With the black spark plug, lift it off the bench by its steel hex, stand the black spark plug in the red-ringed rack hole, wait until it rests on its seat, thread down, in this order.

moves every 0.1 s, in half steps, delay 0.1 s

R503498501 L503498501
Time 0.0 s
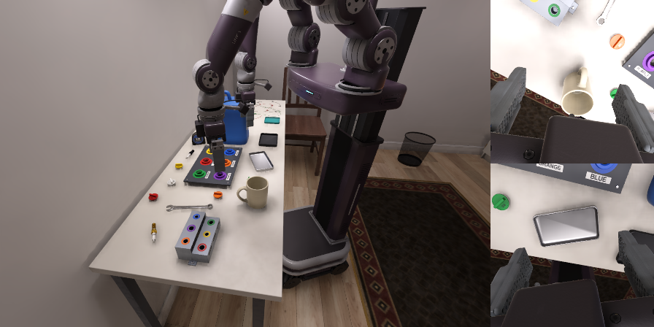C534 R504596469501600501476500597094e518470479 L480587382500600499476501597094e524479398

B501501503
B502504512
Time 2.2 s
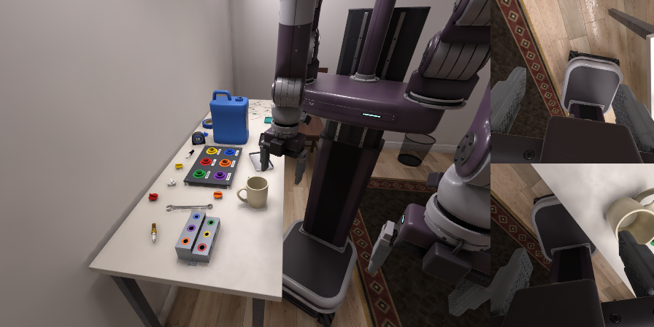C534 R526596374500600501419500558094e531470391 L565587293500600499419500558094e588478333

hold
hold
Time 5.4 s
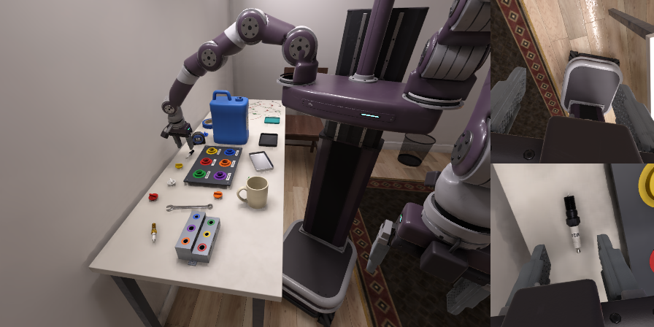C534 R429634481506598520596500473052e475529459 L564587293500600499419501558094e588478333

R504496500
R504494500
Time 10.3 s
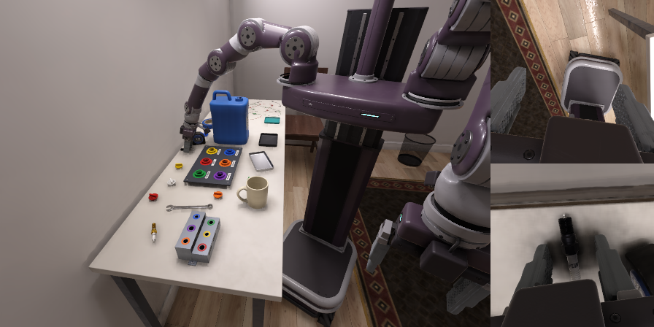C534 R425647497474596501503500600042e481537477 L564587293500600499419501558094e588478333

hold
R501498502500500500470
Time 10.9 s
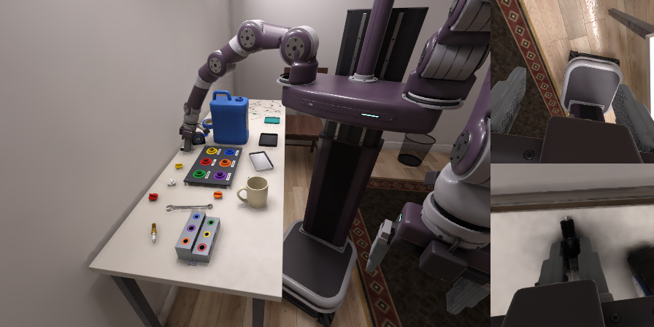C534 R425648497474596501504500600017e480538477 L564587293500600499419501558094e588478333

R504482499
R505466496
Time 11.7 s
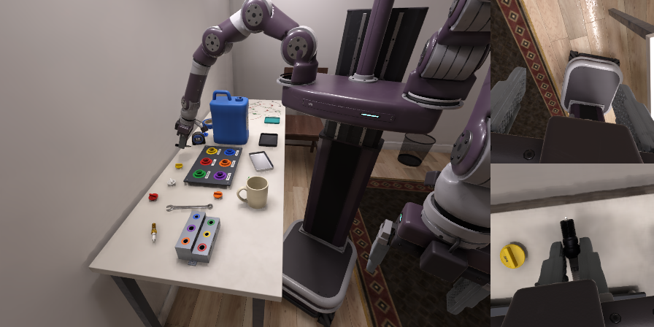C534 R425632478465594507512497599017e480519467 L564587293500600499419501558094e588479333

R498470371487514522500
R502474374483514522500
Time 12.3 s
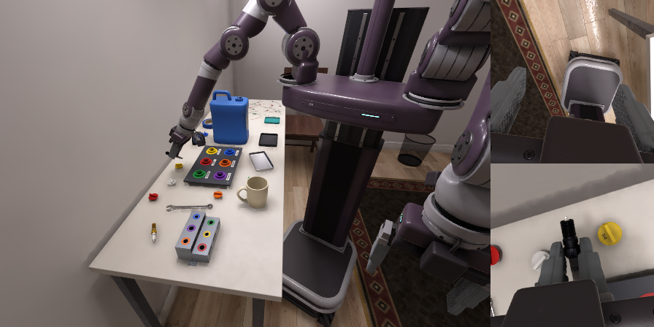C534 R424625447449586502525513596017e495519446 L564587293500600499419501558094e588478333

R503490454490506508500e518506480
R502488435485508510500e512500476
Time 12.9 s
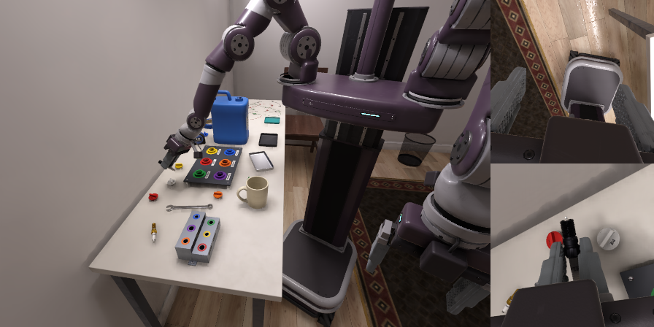C534 R425622421438578490533538586017e497518436 L564587293500600499419501558094e588478333

R520484372448522510500e494500442
R525486374442522506500
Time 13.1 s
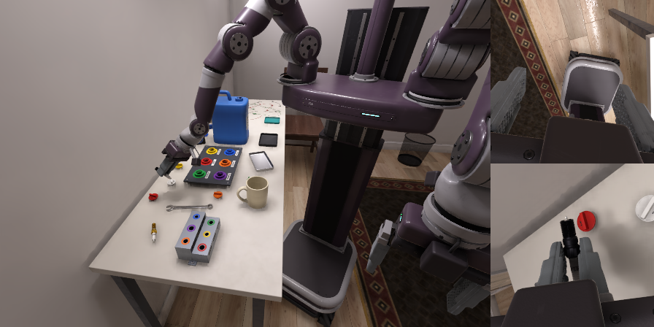C534 R426620407434573482538554575017e496517430 L564587293500600499419501558094e588478333

R530486376439522503500
R540488379435526498500
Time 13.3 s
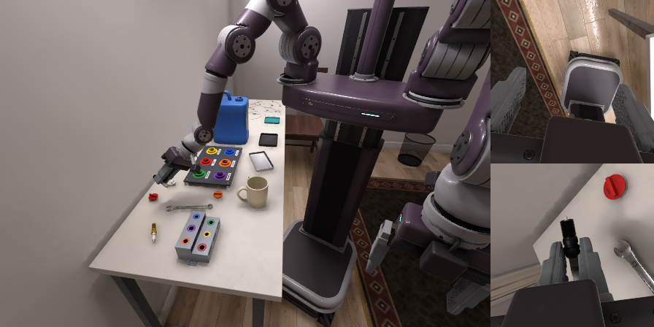C534 R428619394431567473543568559017e497518424 L564587293500600499419501558094e588478333

R547490385433528494500
R553492395432528491500e526524447
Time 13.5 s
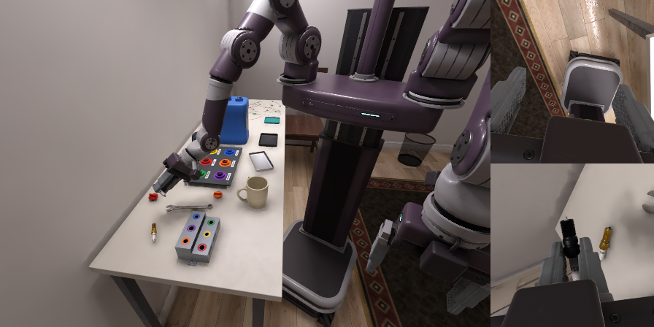C534 R432618381428561465549579537017e500520419 L564587293500600499419501558094e588478333

R554490403433528488500
R554490414434528485500
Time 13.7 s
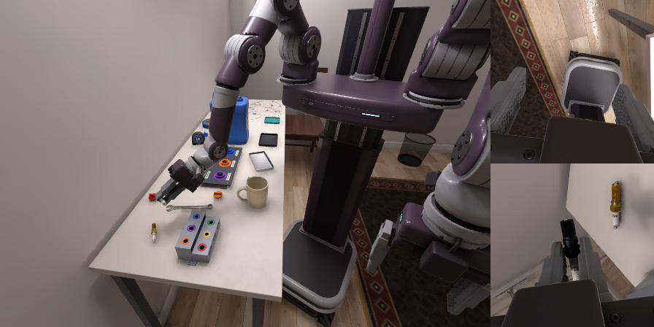C534 R438617370426554459554583512017e503522413 L564587293500600499419501558094e588478333

R554490425434530485500
R555492437435530483500
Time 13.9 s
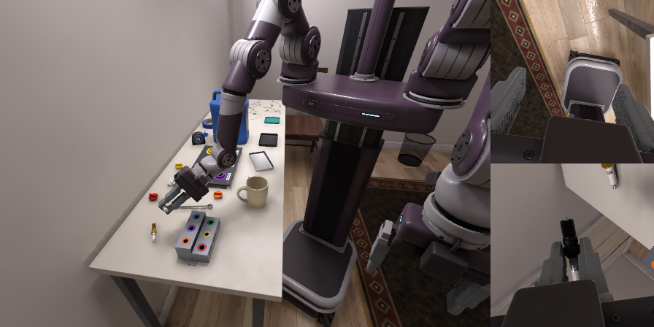C534 R443616361424548455559580486017e506525408 L564587293500600499419501558094e588478333

R554492446435530483500
R552494453437532482500
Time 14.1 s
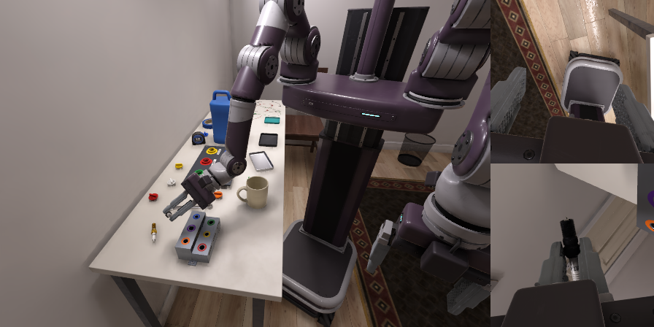C534 R449616354422541453560570461017e511528404 L564587293500600499419501558094e588478333

R551498460436534480500
R550502469439534481500
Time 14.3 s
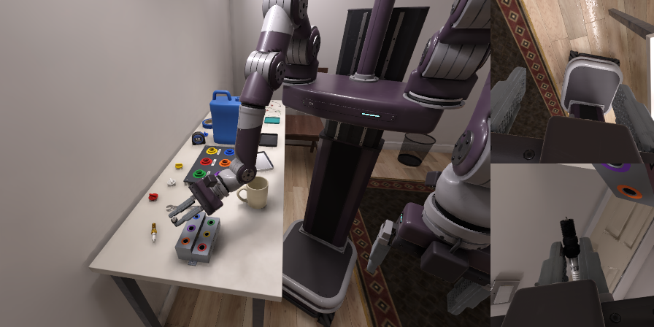C534 R454615349419536454558554439017e516531401 L564587293500600499419501558094e588478333

R551508477439534483500
R549514487444534484500
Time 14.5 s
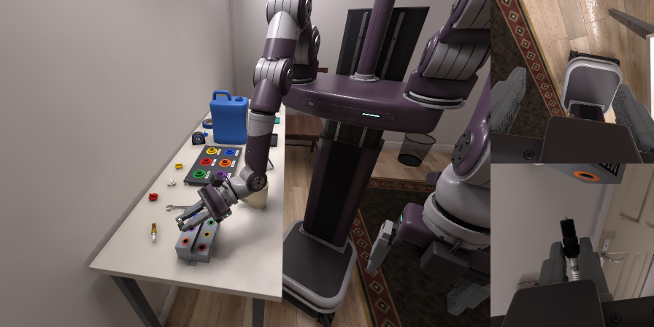C534 R459616346415531457552535422017e521534398 L564587293500600499419501558094e588478333

R543524496450530488500
R532530500464524491500
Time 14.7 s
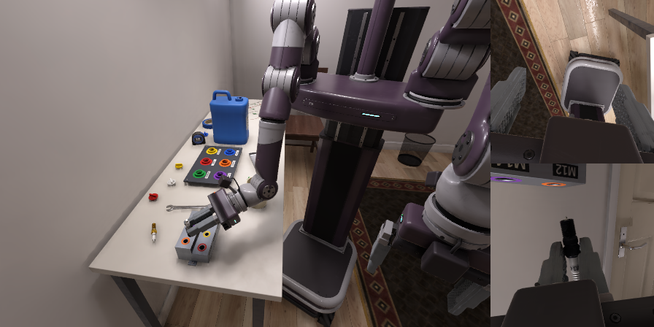C534 R463617345413529461545519413017e526538396 L564587293500600499419501558094e588478333

R520534503479514496500
R510526503490506497500
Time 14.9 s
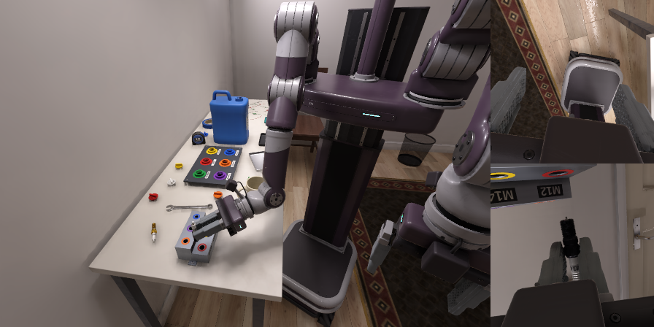C534 R467621345409526466536503407017e529544394 L565587293500600499419501558094e588478333

R503512503
R501500502499500498500
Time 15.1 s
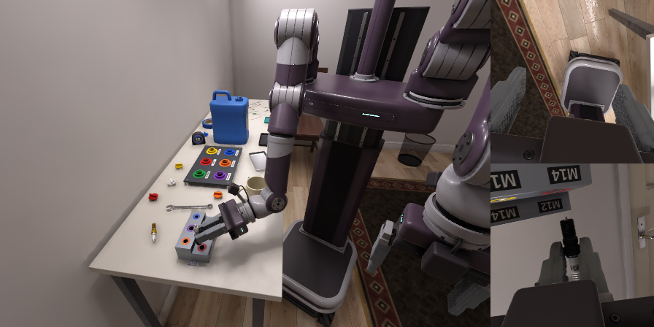C534 R468624345409525467534500406017e530548394 L564587293500600499419500558094e588478333

hold
hold
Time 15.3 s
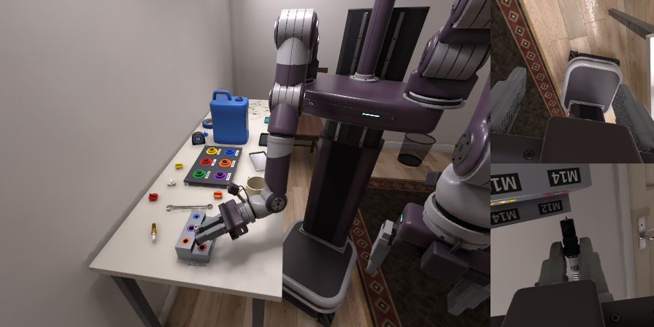C534 R468624345409526467534500406017e530548394 L564587293500600499419500558094e588478333

R503506507
R506514510
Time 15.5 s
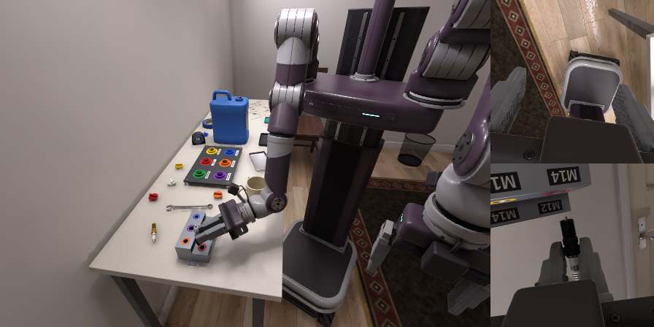C534 R468624345409526467534500406017e530548394 L565587293500600499419500558094e588478333

R506518509e500516494
R504518505e498516490 Le500506500
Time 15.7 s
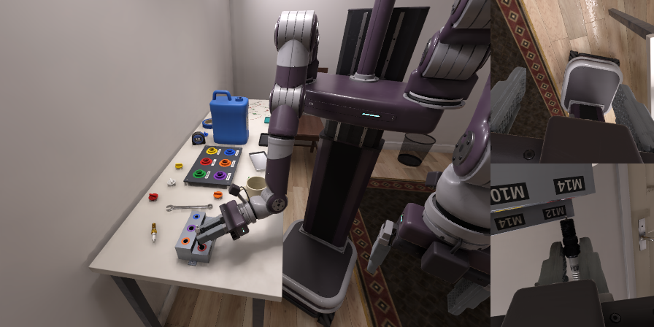C534 R468626346409526467534500406017e530549394 L564587293500600499419500558094e588478333

R501514504e498514494 Le499504498
R501510502
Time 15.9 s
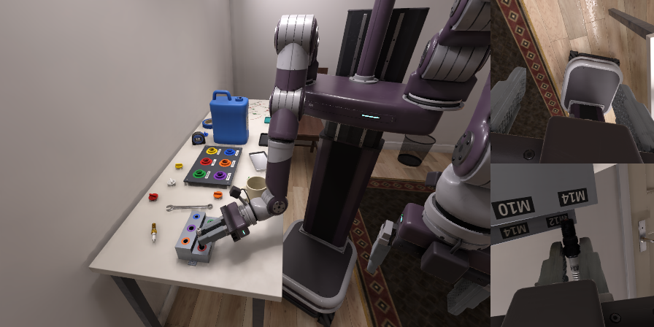C534 R469628346409525467534500406017e530551393 L564587293500600499419500558094e588479333

R501510504
R501510502
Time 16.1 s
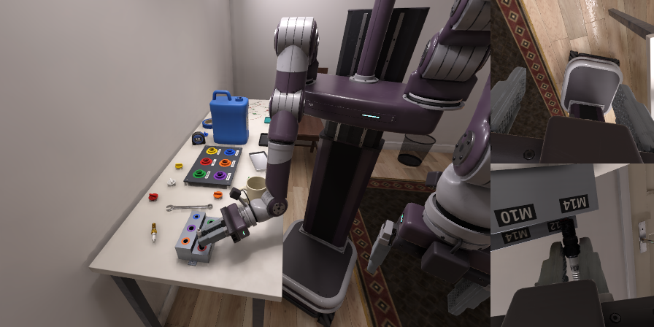C534 R469630346409526467534500406017e530552393 L564587293500600499419500558094e588478333

R501510502
R501508502
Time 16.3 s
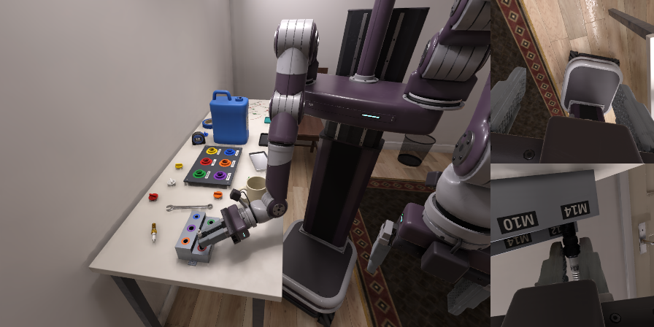C534 R469631346409526467534500406017e530553393 L565587293500600499419500558094e588478333

hold
hold
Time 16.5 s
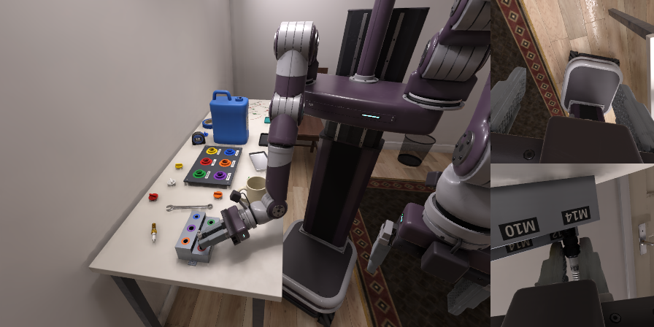C534 R469632346409526467534500406017e530554393 L564587293500600499419500558094e588478333

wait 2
R501504502
R501510502
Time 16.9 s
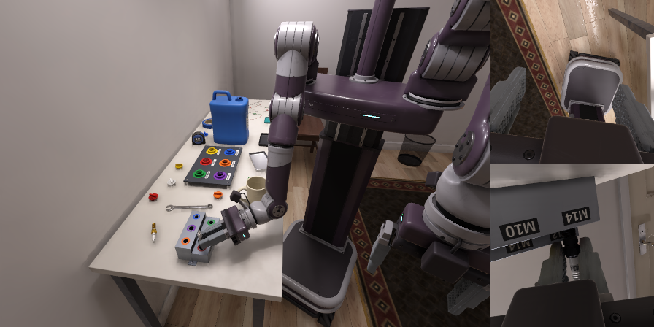C534 R469632346409526467534500406017e530554393 L565587293500600499419500558094e588478333

R501512502
R501510502
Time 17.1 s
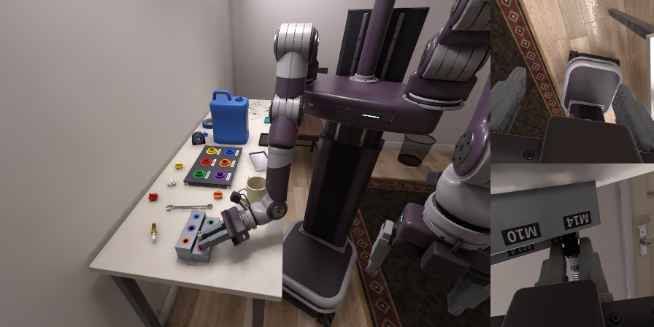C534 R469633346409526467534500406017e530556394 L565587293500600499419500558094e588478333

R501508502
R501504502
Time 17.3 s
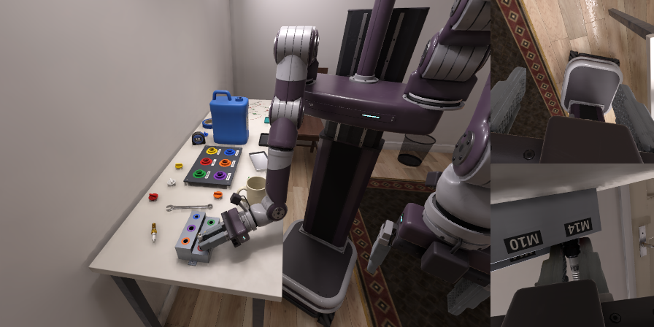C534 R469634346409526467534500406017e530557394 L564587293500600499419500558094e588478333

R501502502
R501500502
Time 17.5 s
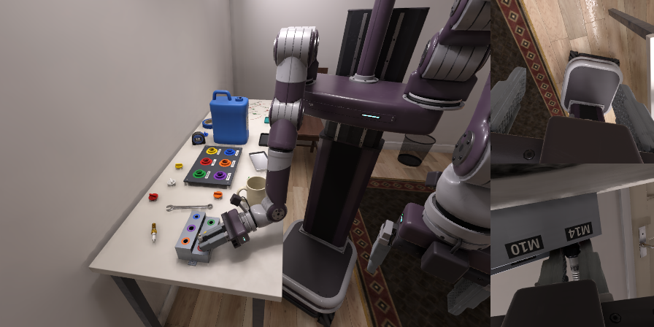C534 R469635346409526467534500406017e530558394 L564587293500600499419500558094e588478333

hold
hold
R501500502500500500515
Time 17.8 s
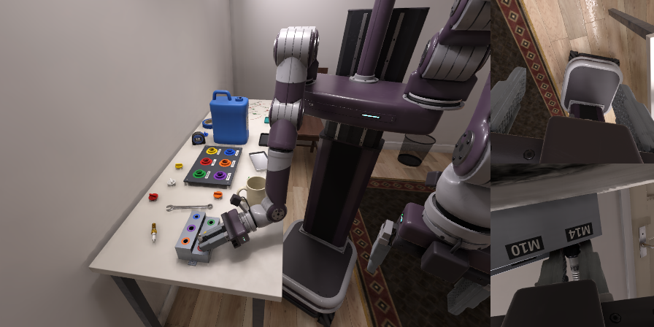C534 R468635346409526467534500406017e530558394 L565587293500600499419500558094e588478333

R501500502500500500513
hold
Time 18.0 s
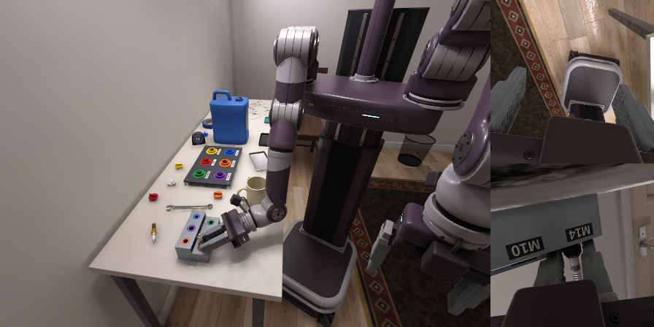C534 R469635346409526467534500406032e530558394 L565587293500600499419500558094e588478333

hold
R503494503
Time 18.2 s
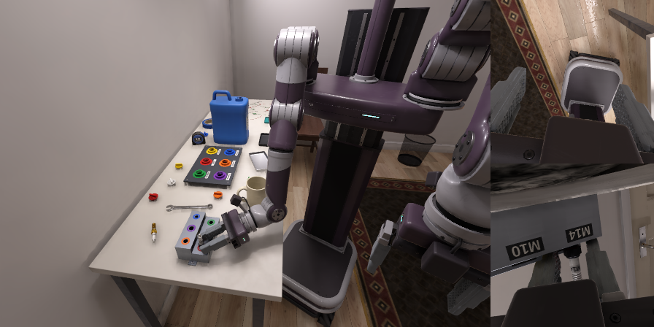C534 R469635346409526467534500406030e530558394 L565587293500600499419500558094e588478333

R511488506
R523478510
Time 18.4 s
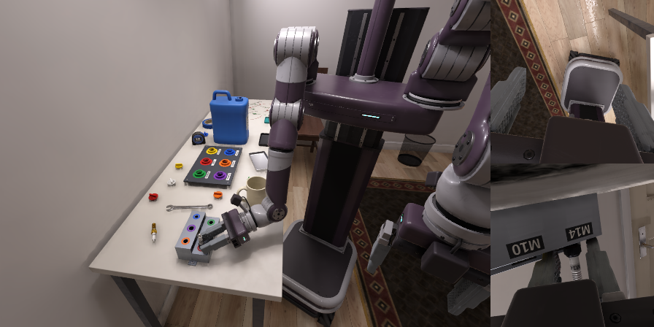C534 R469635347409526467534500406030e531558394 L564587293500600499419500558094e588478333

R534462515
R541444516
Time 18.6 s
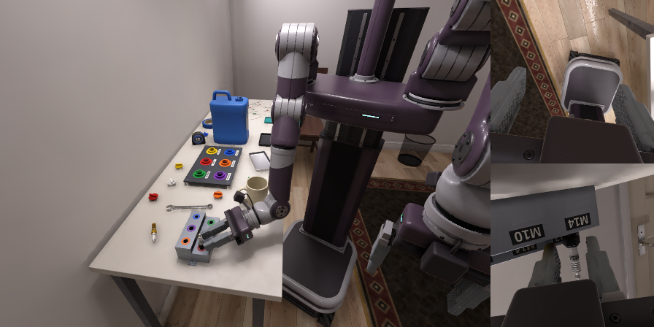C534 R472632348409526467535500406030e532555394 L564587293500600499419501558094e588478333

R541428516
R536422516498502501500
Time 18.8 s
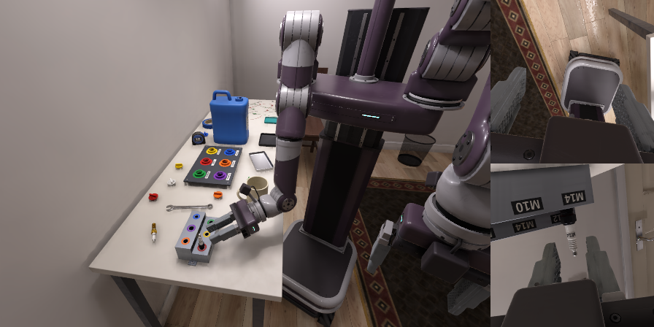C534 R475628349409526466535500406030e534549393 L565587293500600499419500558094e588478333

R527426513
R514440509
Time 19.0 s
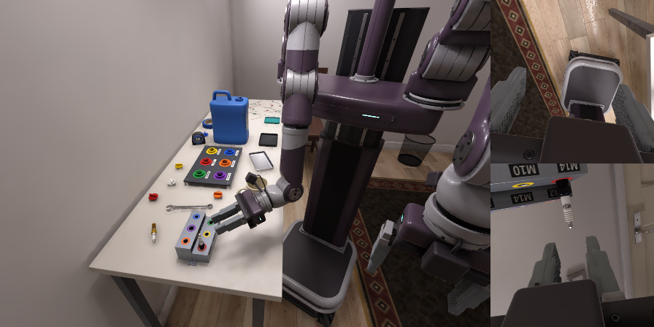C534 R480618351409526466535500406030e537540394 L565587293500600500419500558094e588478333

R504458505
R501474502
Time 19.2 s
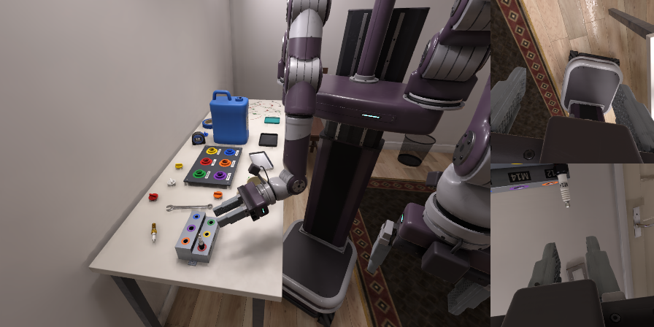C534 R481612351409526466535499406030e538534394 L565587293500600499419500558094e588478333

hold
hold
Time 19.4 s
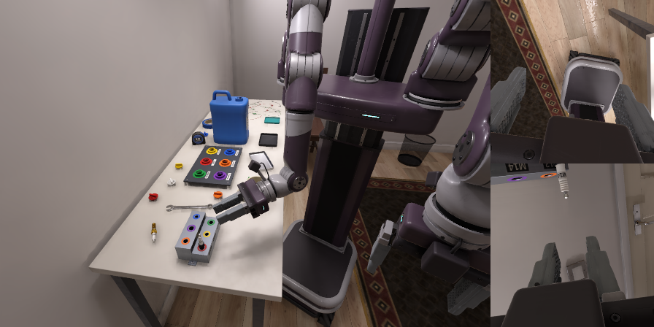C534 R481610351409526467534500406030e538531395 L564587293500600499419500558094e588479333

hold
hold
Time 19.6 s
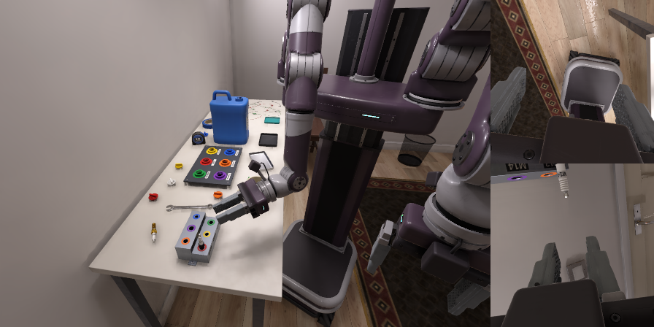C534 R481611351409526467534500406030e538531395 L565587293500600499419500558094e588478333

hold
hold
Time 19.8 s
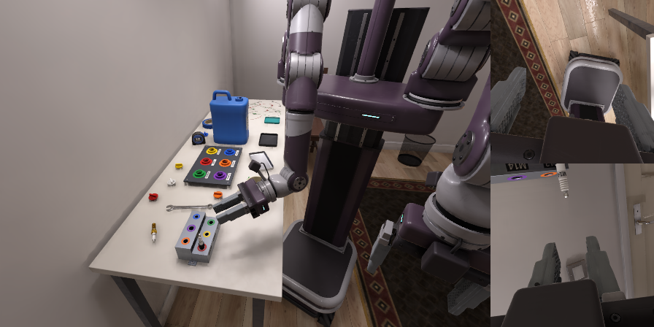C534 R481610351409525467534500406030e538531395 L565587293500600499419500558094e588478333

hold
hold
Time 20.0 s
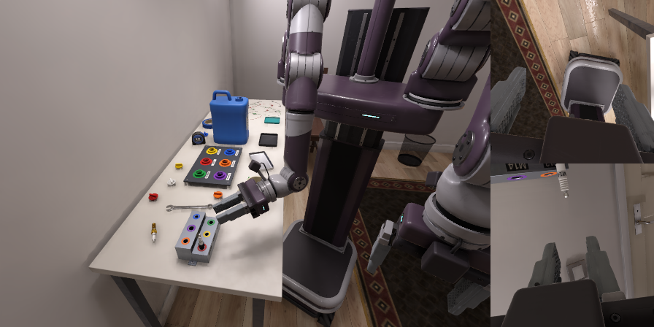C534 R481610351409525467534500406030e538531395 L565587293500600499419500558094e588478333

hold
hold
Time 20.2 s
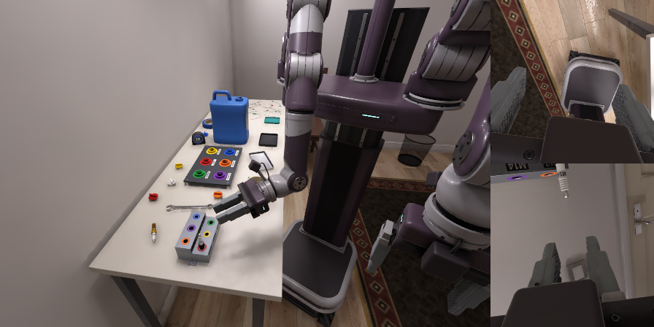C534 R481610351409525467534500406030e538531395 L565587293500600499419500558094e588478333

hold
hold
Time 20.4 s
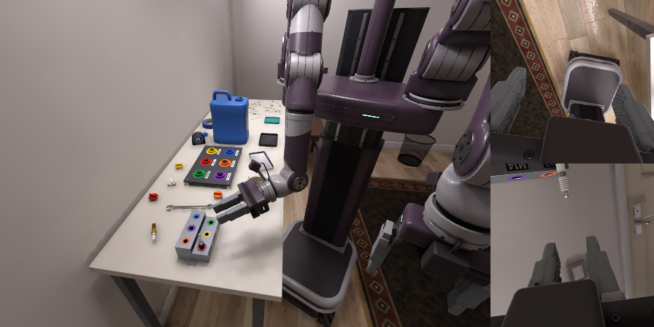C534 R481610351409525467534500406030e538531395 L565587293500600499419500558094e588478333

hold
hold
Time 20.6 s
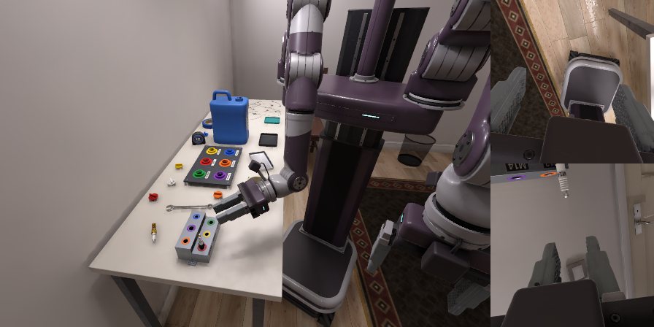C534 R481610351409525467534500406030e538531395 L565587293500600499419500558094e588478333

hold
hold
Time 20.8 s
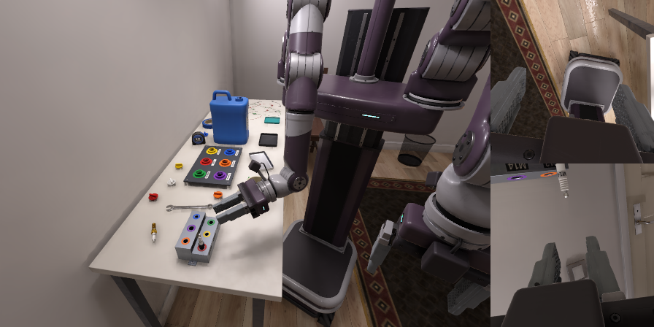C534 R481610351409525467534500406030e538531395 L565587293500600499419500558094e588478333

done
